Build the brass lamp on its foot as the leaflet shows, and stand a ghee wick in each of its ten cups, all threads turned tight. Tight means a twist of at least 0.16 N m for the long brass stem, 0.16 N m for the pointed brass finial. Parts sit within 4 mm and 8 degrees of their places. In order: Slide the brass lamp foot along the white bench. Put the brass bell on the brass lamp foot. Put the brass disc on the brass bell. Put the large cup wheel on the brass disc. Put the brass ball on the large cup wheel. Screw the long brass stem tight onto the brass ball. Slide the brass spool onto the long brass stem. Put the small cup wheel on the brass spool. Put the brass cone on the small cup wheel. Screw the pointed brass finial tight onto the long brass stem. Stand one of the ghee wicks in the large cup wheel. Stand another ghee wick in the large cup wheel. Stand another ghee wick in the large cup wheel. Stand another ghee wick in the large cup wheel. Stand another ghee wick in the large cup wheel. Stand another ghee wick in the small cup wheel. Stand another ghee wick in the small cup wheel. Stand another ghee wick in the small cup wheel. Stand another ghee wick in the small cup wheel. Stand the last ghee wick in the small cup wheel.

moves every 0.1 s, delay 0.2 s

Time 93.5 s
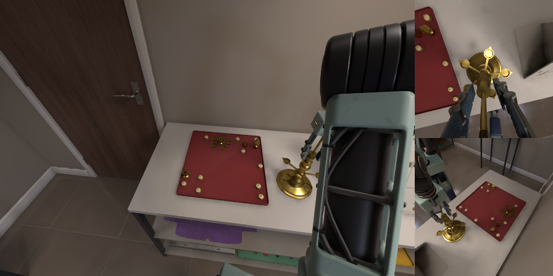C544 R605627359500600500599500485044e551520301

R500492500
R500484500500499500500
R500479502500495500500
R499481506499491500500
R498483517498486500500
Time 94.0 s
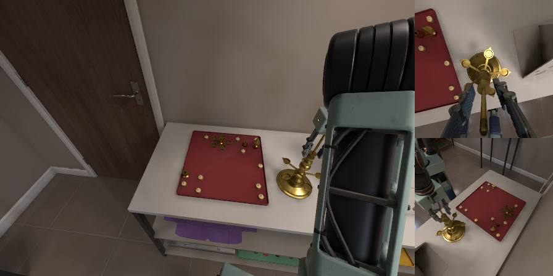C544 R605621359500600500599500489044e550518300

R496488526497482500500
R493496526497482500500
R488502521498483500500
R476507515499480499500
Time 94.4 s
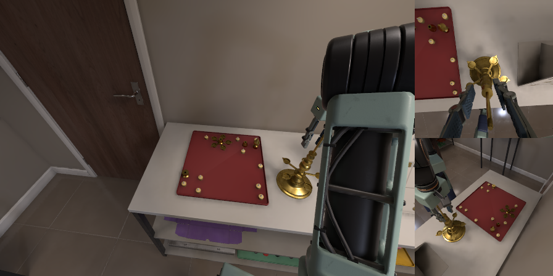C544 R604616368500600497599500513044e552522304

R463512511498476499500
R454515507497471499500
R450517504497468498500
R449517501498468498500
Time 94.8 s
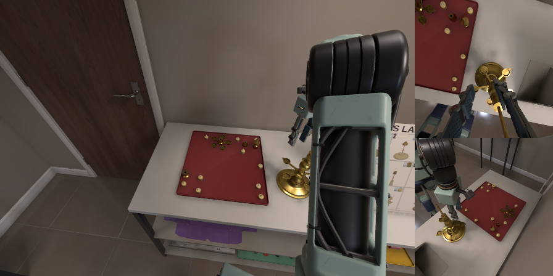C544 R589621374503600493588500547044e547524306

R448517500498468498500
R450517500498468497500
R448518499498468497503
R448518498498468497500
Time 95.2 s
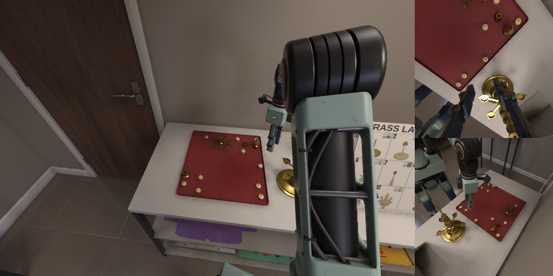C544 R567628375511599494555499584044e537522303

R449517498499468496500
R450517498499468496500
R449517497500468497500
R448518497500467497500
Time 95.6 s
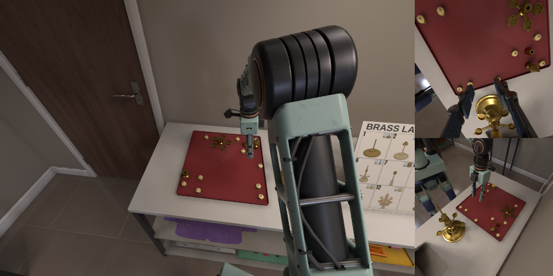C544 R545636375519598499509500600047e527522301

R449517497501468497500
R448518497501467497500
R448518496502467497500
R448518496502468497500
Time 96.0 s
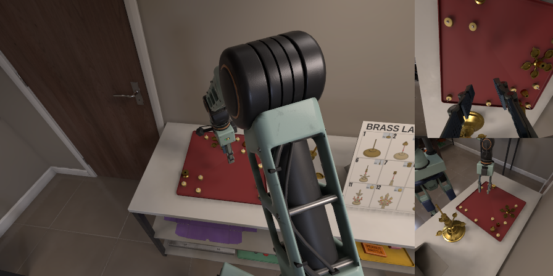C544 R522644374522597510459500591047e518523299

R448517496502468498500
R448518497503468498500
R450518496503468498500
R454515496503471499500
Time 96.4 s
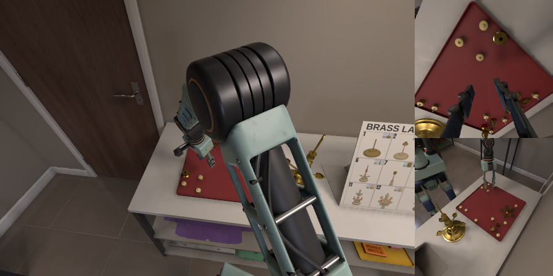C544 R499652373518595524421500561047e509525297

R461513497503476500500
R472509498502483500500
R483505499501490500500
R492503500501494500500
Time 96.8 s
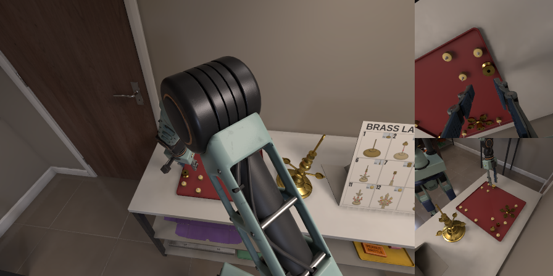C544 R482657372510594532404500529047e503528296

R496502500
R498500500500499501500
hold
hold
